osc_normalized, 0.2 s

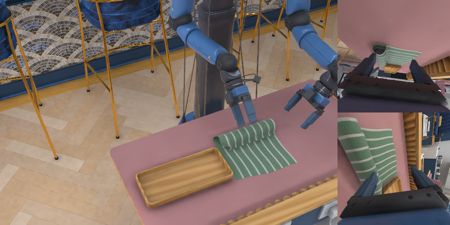R 483 -173 117, 78 2 -63, 63 2 78, 92. L 513 24 92, 3 -64 -77, 100 3 1, 94. Base. Camera 1365 -815 1201, -67 26 -70, 37 93 -1

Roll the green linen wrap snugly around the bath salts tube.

[0.003, 0.035, 0.003, -0.003, -0.216, -0.002, -0.95, 0.000, 0.000, 0.000, -0.005, 0.001, -0.002, -0.99, 0.000, 0.000, 0.000]
